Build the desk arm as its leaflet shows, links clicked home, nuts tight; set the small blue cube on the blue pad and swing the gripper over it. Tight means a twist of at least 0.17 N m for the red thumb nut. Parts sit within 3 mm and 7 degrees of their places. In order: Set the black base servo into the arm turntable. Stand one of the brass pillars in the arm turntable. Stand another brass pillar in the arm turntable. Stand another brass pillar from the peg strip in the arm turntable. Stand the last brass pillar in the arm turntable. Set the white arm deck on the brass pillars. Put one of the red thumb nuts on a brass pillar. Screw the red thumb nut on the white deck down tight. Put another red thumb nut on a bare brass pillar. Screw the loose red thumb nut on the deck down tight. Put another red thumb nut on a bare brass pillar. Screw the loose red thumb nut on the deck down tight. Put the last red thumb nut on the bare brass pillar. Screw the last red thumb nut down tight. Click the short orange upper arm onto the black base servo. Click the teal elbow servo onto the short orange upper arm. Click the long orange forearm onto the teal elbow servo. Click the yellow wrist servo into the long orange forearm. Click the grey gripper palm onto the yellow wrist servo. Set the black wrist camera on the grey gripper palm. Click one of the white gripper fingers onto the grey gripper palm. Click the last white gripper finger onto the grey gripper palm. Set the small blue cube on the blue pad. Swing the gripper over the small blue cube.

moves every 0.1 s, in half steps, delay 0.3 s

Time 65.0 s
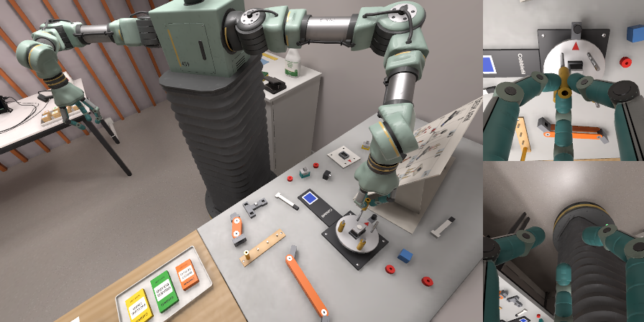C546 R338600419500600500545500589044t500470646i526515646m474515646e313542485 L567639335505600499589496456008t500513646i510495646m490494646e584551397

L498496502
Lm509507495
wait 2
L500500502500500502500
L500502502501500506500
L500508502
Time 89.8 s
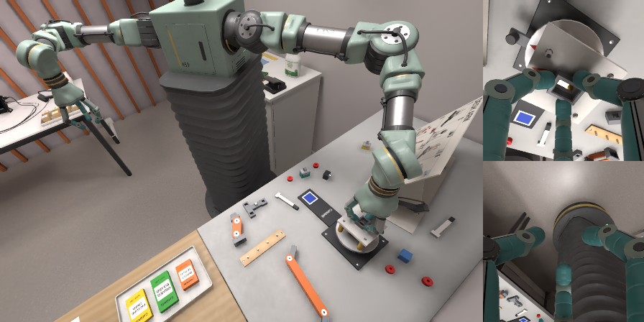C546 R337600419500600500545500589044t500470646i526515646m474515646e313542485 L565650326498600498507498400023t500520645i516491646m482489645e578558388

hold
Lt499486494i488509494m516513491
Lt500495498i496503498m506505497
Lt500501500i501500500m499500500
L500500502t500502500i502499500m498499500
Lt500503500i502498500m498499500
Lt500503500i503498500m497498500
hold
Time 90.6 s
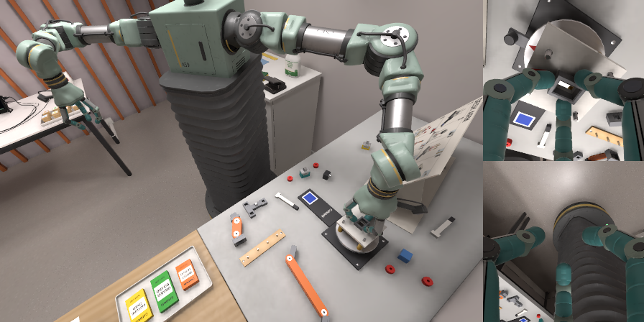C546 R337600419500600500545500589044t500470646i526515646m474515646e313542485 L564651326499600498507498400028t500523646i517490645m479488646e578559388

Lt500503499i503498500m497499500
L499496504t500502500
L499478504i503499501
L495460505t500499500m498499501
L469450511t500500501i503499501m500500501
L437458521t500501501i503498501m500500501
L398480530t500502501
L376502534m500499500
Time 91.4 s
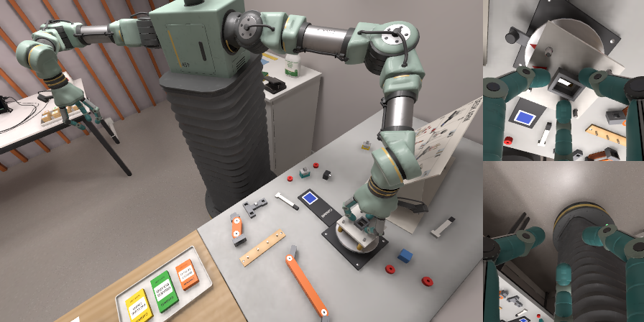C546 R338600418500600500545500589044t500470646i526515646m474515646e313542485 L564647326499600498507498400035t500526646i521488646m476487646e579556389

L372516534
L386516532
L411512525m499500500
L436506519
L464502512
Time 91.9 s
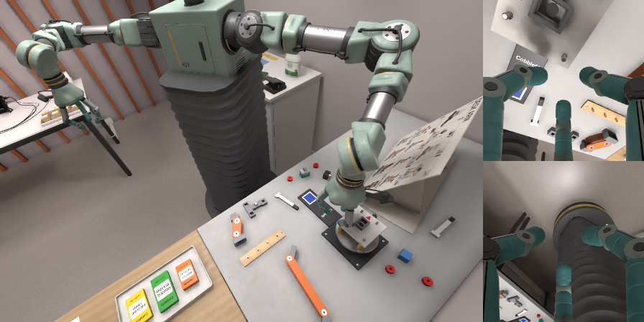C546 R337600418500600500545500589044t500470646i526515646m474515646e313542485 L541646332499600498507498400039t500527647i524486646m476486646e577560387

L483500507
hold
hold
hold
B503503496
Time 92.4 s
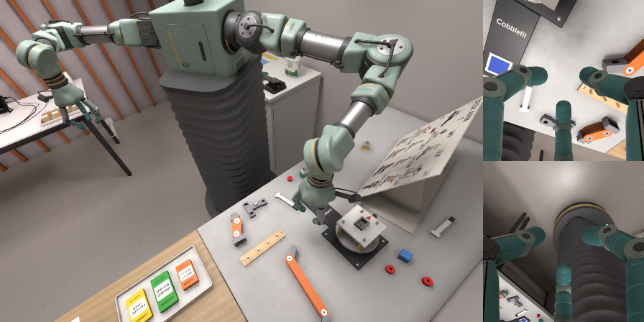C546 R337600419500600500545500589044t500470646i526515646m474515646e313542485 L530647334499600498507498400039t500527647i524486646m476486646e575563385

B510512485
B520523469
L503504493500500500500 B530534455
B536541446
B539543443
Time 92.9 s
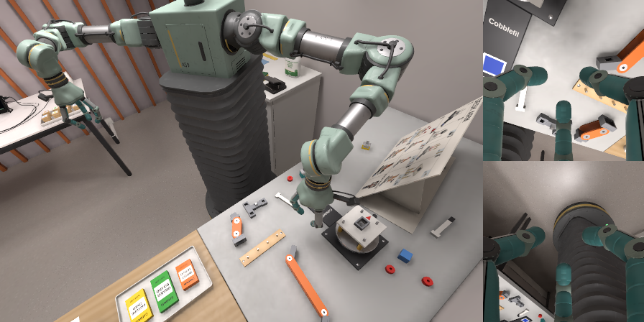C546 R337600420500600499549501587044t500470646i526515646m474515646e316542485 L526646327499600497503498400039t500527647i524486646m476486646e574564374

B537541445
B530534454
B520523468
B510511485
hold
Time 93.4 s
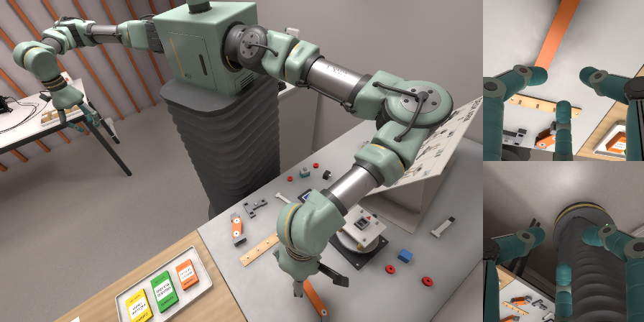C546 R339600414500600501564500577044t500470646i526515646m474515646e330542486 L508649288498600499484499401039t500527647i524486646m476486646e563563328

hold
hold
hold
hold
hold
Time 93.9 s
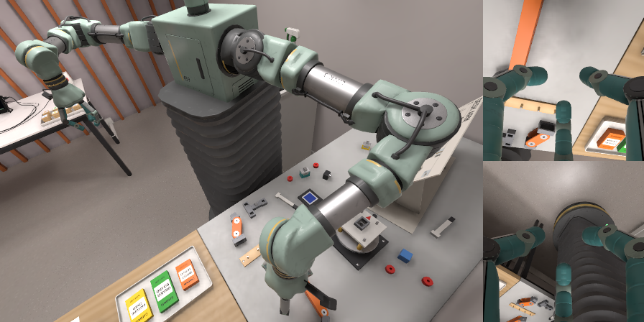C546 R339600417500600499566501575044t500470646i526515646m474515646e332542486 L504647286498600498481497402039t500527647i524486646m476486646e561563322

hold
hold
hold
hold
hold
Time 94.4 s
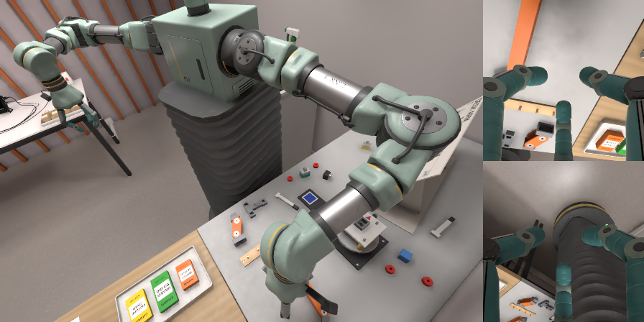C546 R339600415500600500566500575044t500470646i526515646m474515646e332542485 L504648285498600498481498402039t500527647i524486646m476486646e561563322

hold
L519502505500494500500t500498500i498501500m502501500
L542504511500488500500t500492497i491506496m509505496
L574510518500480500500t500497499i497502499m503502499
L595514524500474500500t500491497i489506496m511506496
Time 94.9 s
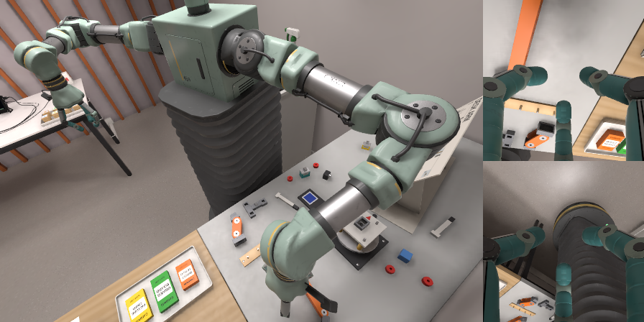C546 R339600415500600500566500575044t500470646i526515646m474515646e332542486 L505648285498600498482498402038t500527647i523486646m476486646e561563322

L618518526502466500500t500503501i504497502m497498502
L631520530502462500500t500504502
L639522529502460500500
L639522531500460500500
L639522531500460500500
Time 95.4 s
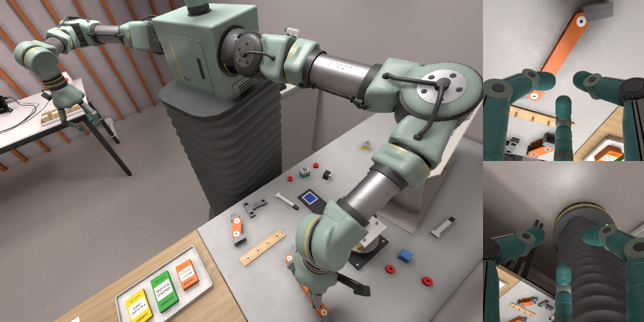C546 R339600415500600500566500575044t500470646i526515646m474515646e332542486 L525651290499600499502499400029t500523646i519489645m481489645e568551329

L641522530500458500500
L641522530502458500500
L637522529502460498500
L626520527500464498500
L610518524500468498500
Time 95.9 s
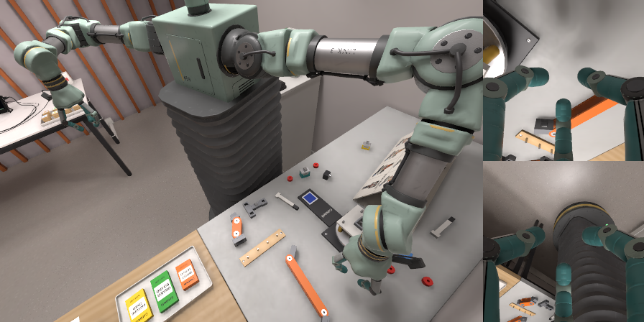C546 R339600415500600500566500575044t500470646i526515646m474515646e332542485 L556657296499600499533500405035t500525647i522487646m478487646e572540334

L587512520500476500500
L563508513500482500500
L536504510500490500500
hold
hold
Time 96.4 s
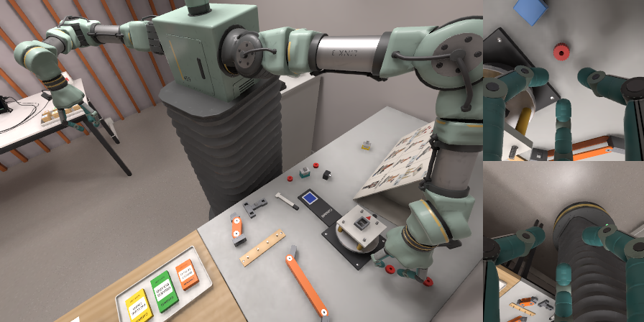C546 R339600415500600500566500575044t500470646i526515646m474515646e332542485 L578661301500600500553500415035t500525647i522487646m478487646e574541336

hold
L498516500
L498534500
L498550500
L500552500
L500550500
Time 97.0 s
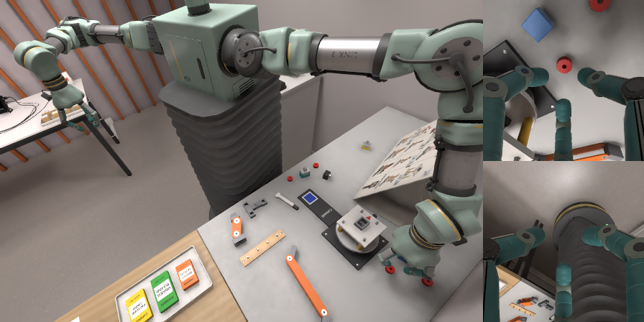C546 R339600415500600500566500575044t500470646i526515646m474515646e332542485 L580663301500600500554500416035t500525647i522487646m478487646e574544336

L500544502500500498500t500496500i497502501m503502501
L500528502t500495500
Lt500495500i496503500m504502500
Lt500495500i495503500m505503500
Lt500495500i495503500m505503500
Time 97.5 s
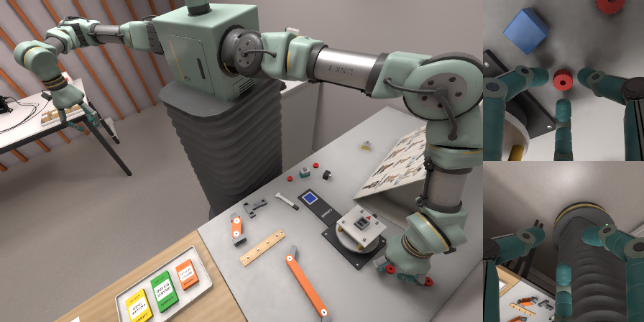C546 R339600415500600500566500575044t500470646i526515646m474515646e332542485 L580674301500600500554500416032t500523647i521488647m479488647e571553332

Lt500495500i495503500m505503500
Lt500495500i495503500m505503500
Lt500498499i497502499m503502499
Lt500495497i493504496m507504496
Lt500492495i489507493m511506493
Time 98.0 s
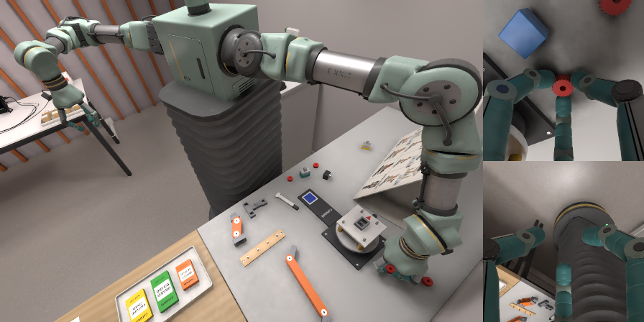C546 R339600415500600500566500575044t500470646i526515646m474515646e332542485 L580675301500600500554500416019t500516647i516491647m485491647e571553332

Lt500491495i488507493
hold
Li489506495m510506495
hold
hold
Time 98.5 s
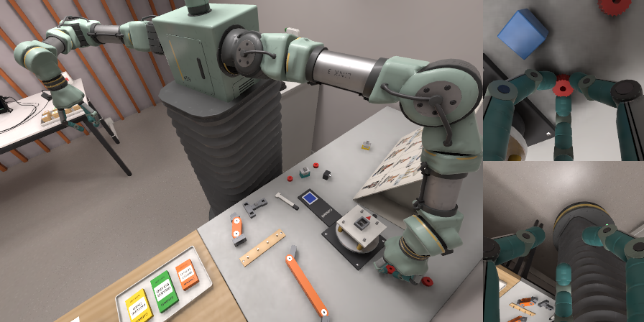C546 R339600415500600500566500575044t500470646i526515646m474515646e332542485 L580675301501600500554500416016t500516646i514491646m486492646e571553332

L500476502
L496454501500496500500
L480430491500478500500
L456420481500454502500e511446518
L437420474500426500500
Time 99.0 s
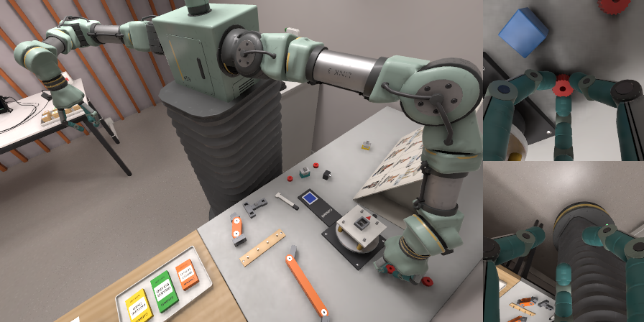C546 R339600415500600500566500575044t500470646i526515646m474515646e332542485 L580672301501600500555500416016t500515646i515491646m486492646e572551333

L425424474500408500500
L429430490500396500500
L438430507500392500500t500492497i490507494
L454430530500390500500
L468430548500390502500e503432528
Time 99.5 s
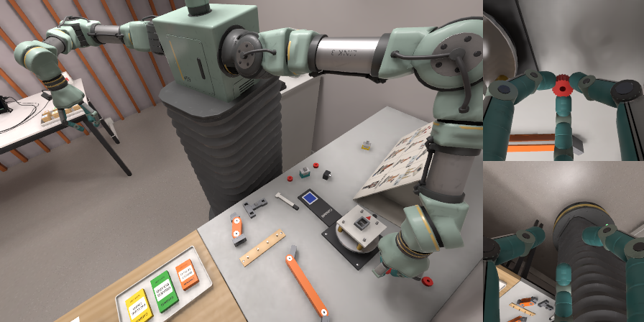C546 R339600415500600500566500575044t500470646i526515646m474515646e332543485 L567656296501600500589500455016t500515646i514491646m486492646e573539335

L483434568500394502500e504428538
L497440578500404502500e503428542
L505452574500422500500e500436536
L506462560500442500500
L504476536500466500500
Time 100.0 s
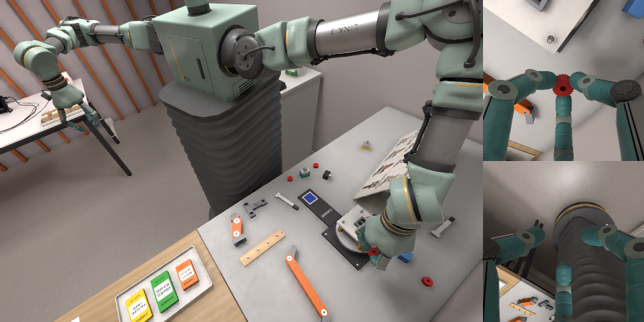C546 R339600415500600500566500575044t500470646i526515646m474515646e332542485 L561642306500600500595500532016t500516646i515492646m486492646e573524342

hold
hold
hold
L500516502500500502500
L500532502
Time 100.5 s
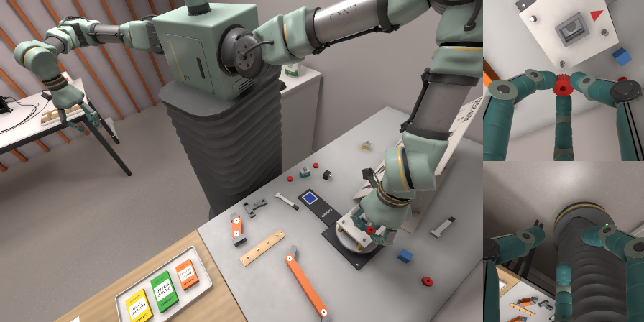C546 R339600415500600500566500575044t500470646i526515646m474515646e332542485 L561638314500600500583500555016t500516646i515492646m486492646e573517346

L498544502500498502500
L500542502
L500528502
hold
L500500502
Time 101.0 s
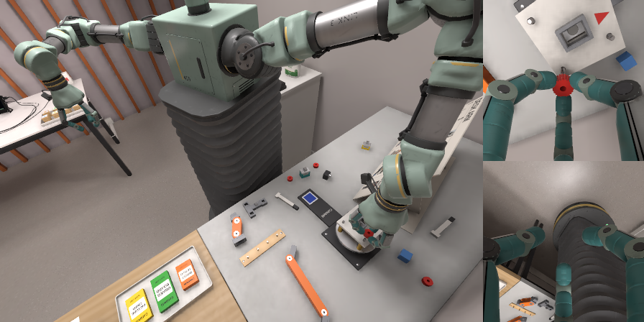C546 R339600415500600500566500575044t500470646i526515646m474515646e332542485 L561644314499600501583500556016t500516646i515492646m486492646e573522342

hold
hold
hold
L500500502502500498500
L500504500503500493500
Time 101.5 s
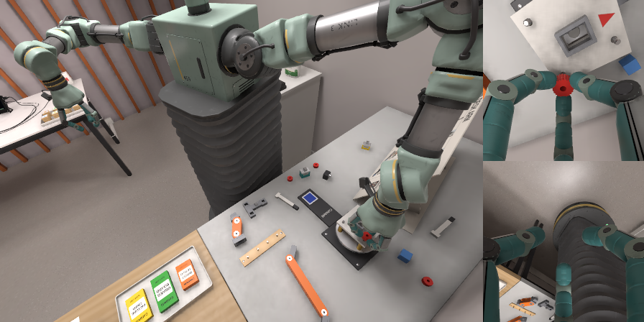C546 R339600415500600500566500575044t500470646i526515646m474515646e332542485 L561646314499600500583500556016t500516646i515492646m486492646e573523342

L500510500
L498514500
L500516502
L500516502
hold
L500504502
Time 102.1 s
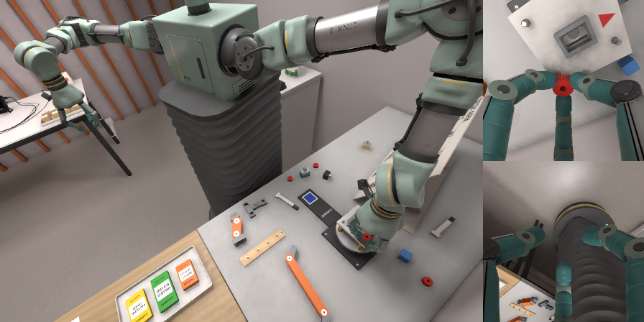C546 R339600415500600500566500575044t500470646i526515646m474515646e332542485 L561648313502600502583497556016t500516646i515492646m486492646e572526339

hold
hold
L500500502500546500500
L500500502500594500500
L500500502500632500500
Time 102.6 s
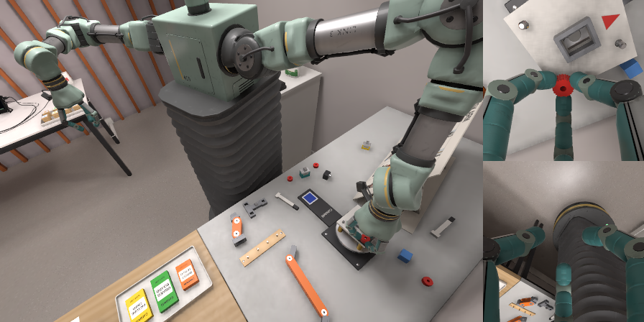C546 R339600415500600500566500575044t500470646i526515646m474515646e332542485 L561650313502600502583497556016t500516647i515492646m486492646e572527339

L500500502500642500500t500491495i491507495m509505495
L500500502500642500500
L500500502500642500500
L501500504500644500500
L501500504500644500500
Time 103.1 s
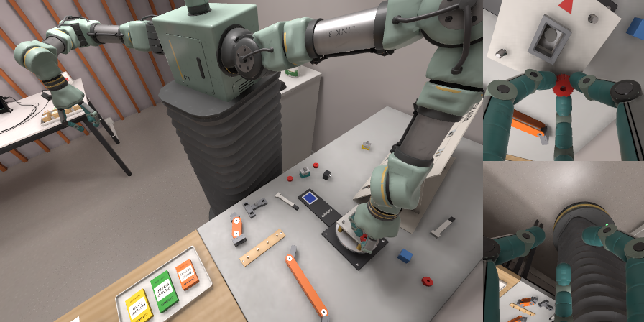C546 R339600415500600500566500575044t500470646i526515646m474515646e332542485 L561650313503600500599497486016t500516646i515492646m486492646e570526337

L503500504500644500500
L502500502500642500500
L502500502498638500500
L502500502498634500500
L502498502498630500500
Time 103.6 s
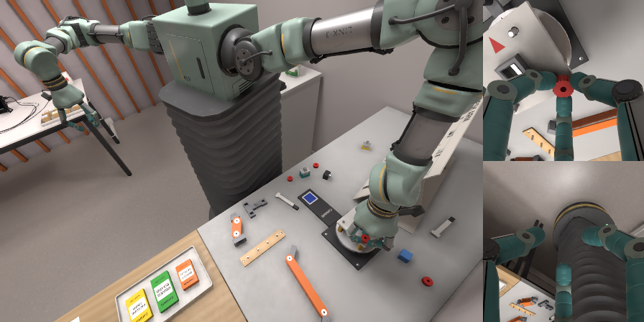C546 R339600415500600500566500575044t500470646i526515646m474515646e332542485 L561650314501600498536497407016t500516646i514491646m486493646e568524335

L502498502500626500500
L502500502500604500500t500495498i496504498m505502498
L502500502500562500500t500500499i499500500m501500500
Lt500502500i501499500m499499500
Lt500503500i502499500m498499500
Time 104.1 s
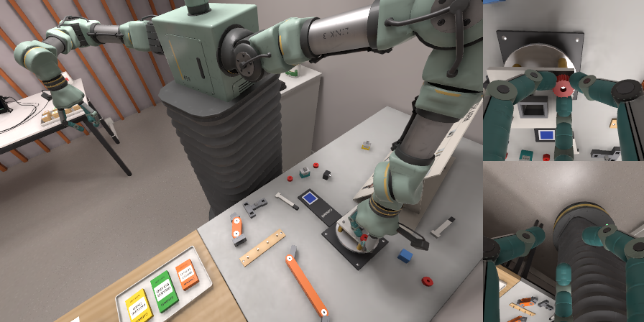C546 R339600415500600500566500575044t500470646i526515646m474515646e332542485 L561650314499600497443497418016t500516646i514491646m485492646e567523334

Li502499500
hold
L500488502500500498500i501500500
L500474500504502497500
L500468500506500497500t500501500m499499500
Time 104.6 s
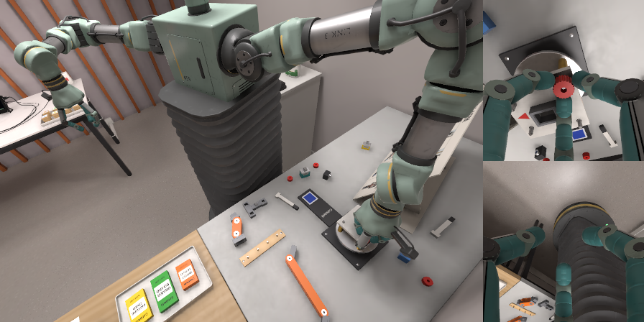C546 R339600415500600500566500575044t500470646i526515646m474515646e332542485 L561650314498600498429497430022t500519646i516490646m483491646e567524334

L498476502504500497500
Li501500500
hold
Lt500501501m499499501
Li501499501
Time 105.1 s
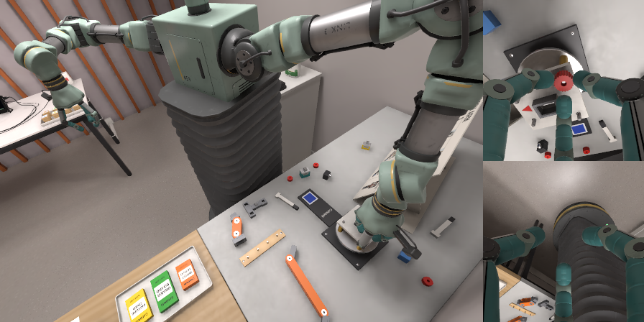C546 R339600415500600500566500575044t500470646i526515646m474515646e332542485 L561646314500600500428500430024t500520646i517490646m482491646e566520335

L502496502500476500500t500493500i494504500m507503500
L502494502500434500500t500496499i496502499m505502498
L500492502500396500500t500486493i483510490m518510490
L500494502500374500500t500496500i496502500m504502500
L498496502500368502500t500499502i500500503m499500503
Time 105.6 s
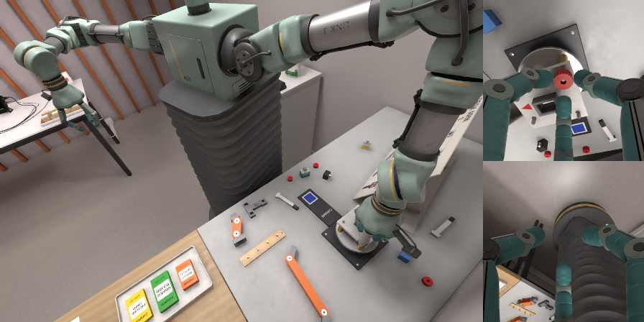C546 R339600415500600500566500575044t500470646i526515646m474515646e332542485 L561646314500600500433500426019t500517647i515491647m484491647e566520335

L500498502500368502500t500502503i503498504m497498504
L500498502500368500500t500496498i495503497m505503497
L502498502500368500500t500483490i479512485m521512485
L500496502500368500500t500497499i495503498m505503498
L500496502500368500500t500497499i494503497m506503497
